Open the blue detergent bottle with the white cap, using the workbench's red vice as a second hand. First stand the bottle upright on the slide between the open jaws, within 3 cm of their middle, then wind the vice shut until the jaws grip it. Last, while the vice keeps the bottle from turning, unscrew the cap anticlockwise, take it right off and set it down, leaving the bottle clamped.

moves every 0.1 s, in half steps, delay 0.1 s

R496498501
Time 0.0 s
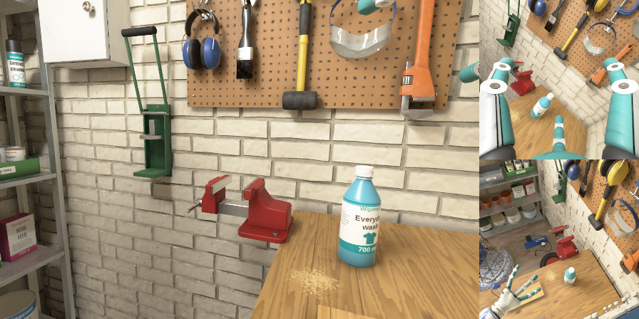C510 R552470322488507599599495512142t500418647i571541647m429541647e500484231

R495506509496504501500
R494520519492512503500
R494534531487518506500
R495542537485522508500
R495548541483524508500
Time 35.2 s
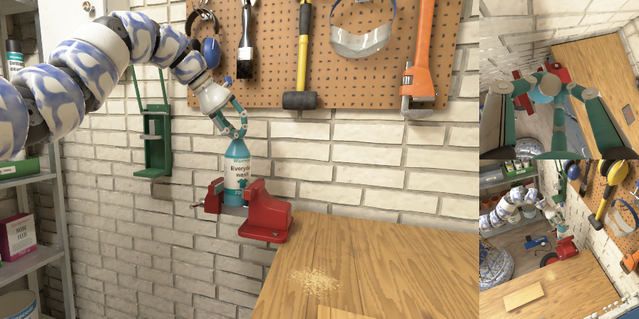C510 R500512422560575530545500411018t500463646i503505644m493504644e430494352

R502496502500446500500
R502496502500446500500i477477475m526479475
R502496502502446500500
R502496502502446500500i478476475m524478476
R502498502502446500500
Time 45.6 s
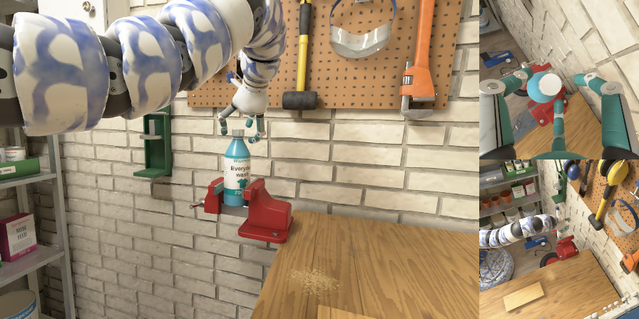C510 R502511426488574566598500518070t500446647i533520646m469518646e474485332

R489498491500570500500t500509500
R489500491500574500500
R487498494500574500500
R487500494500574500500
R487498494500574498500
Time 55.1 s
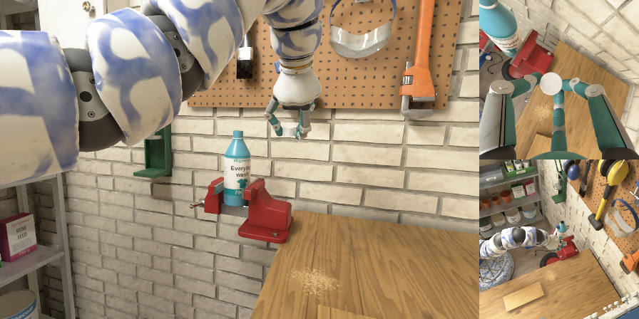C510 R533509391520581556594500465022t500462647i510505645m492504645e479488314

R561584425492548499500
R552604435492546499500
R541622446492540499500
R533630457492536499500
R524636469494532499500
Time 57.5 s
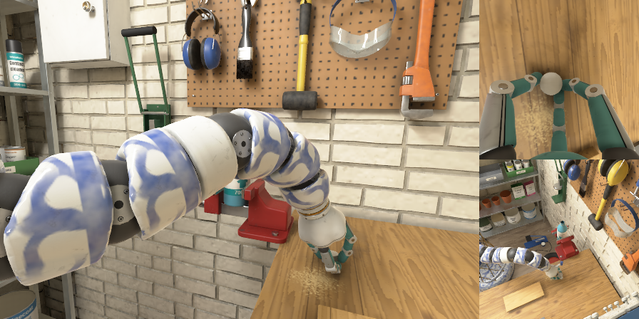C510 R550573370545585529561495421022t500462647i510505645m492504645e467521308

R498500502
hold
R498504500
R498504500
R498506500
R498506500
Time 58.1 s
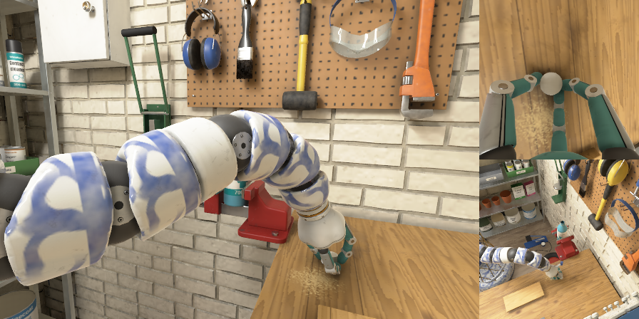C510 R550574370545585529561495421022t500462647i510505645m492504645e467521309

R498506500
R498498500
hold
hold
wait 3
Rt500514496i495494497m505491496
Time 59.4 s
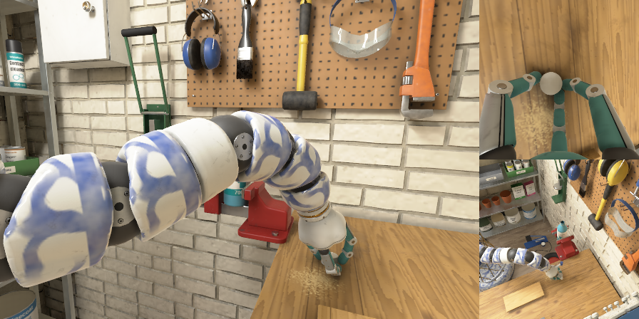C510 R550574370544585529561495421027t500459647i512506645m491506646e467522308

R498490500t500483500i525515501m468518500
R498488500t500491500m467518499
R498490500t500502500m470516499
R498488498i507505500m472515499
R498478498t500507500m474513500
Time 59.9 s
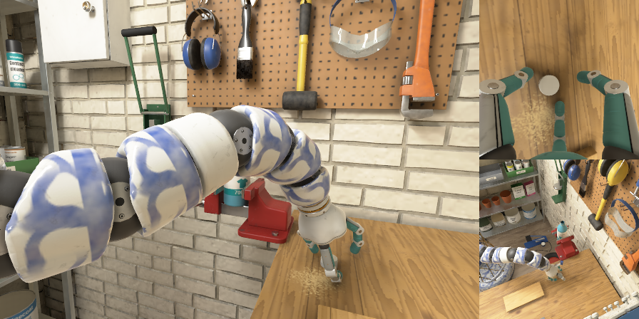C510 R550571371544585529561495421072t500448647i536520646m467521643e468521308

R496464499500502500500t500502500i506504500m475512499
R491440495m480509500
R487416492t500497500i504502500m487505499
R480396489m508495503
R474386485t500497500i503502500m514493503
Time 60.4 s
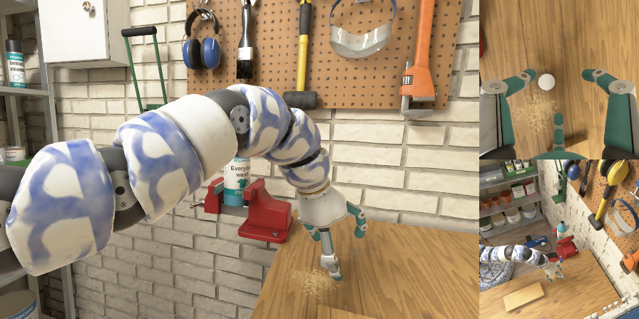C510 R549562370545585529561495421096t500450647i543525646m439534643e468518308

R472384484t500498500m514493503
R472388484t500498500i503502500
R476404487i502501500
R480424489
R487450494
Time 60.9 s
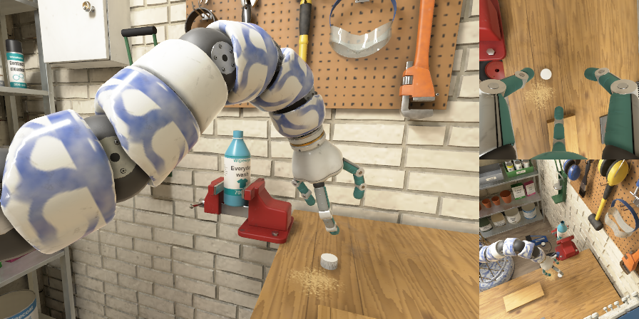C510 R545541367545584529561495421090t500448647i546527646m453527646e468511307

R491474495
hold
hold
hold
hold
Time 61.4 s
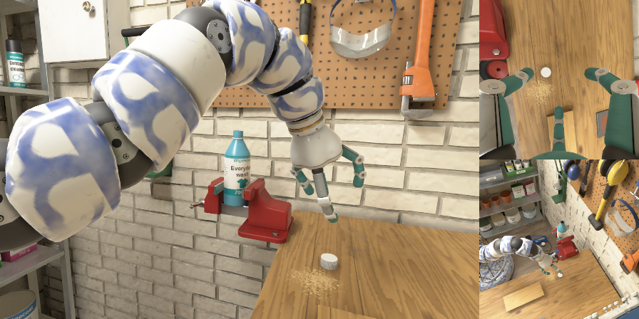C510 R544536366545585529561495421090t500447647i546527646m454526646e469508307

hold
hold
hold
hold
hold
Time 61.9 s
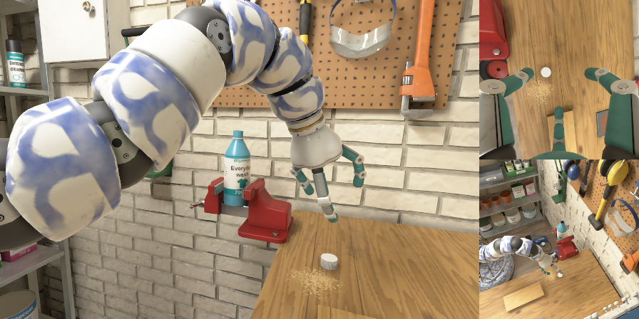C510 R544536366545585529561495421090t500447647i546527646m454526646e469508307

hold
hold
hold
hold
hold
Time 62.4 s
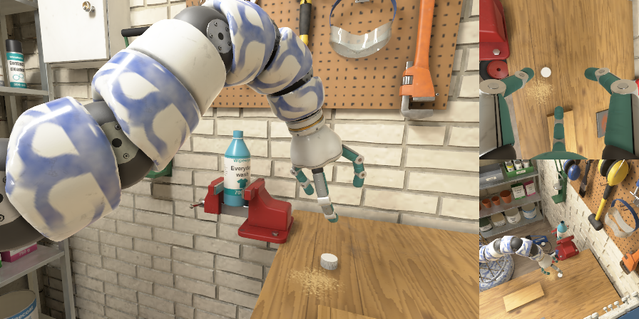C510 R544536366545585529561495421090t500447647i546527646m454526646e469508307

done
